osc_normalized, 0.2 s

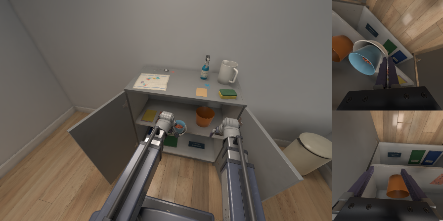R 614 -195 600, 38 -2 -92, 5 100 0, 80. L 594 109 602, 40 -4 -91, -68 66 -33, 3. Camera 42 19 1289, 73 17 -67, 22 -97 0

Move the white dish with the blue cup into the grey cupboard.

[0.005, 0.001, -0.127, 0.000, 0.000, 0.000, -1.00, -0.002, -0.001, -0.132, 0.007, 0.033, 0.000, 0.99]
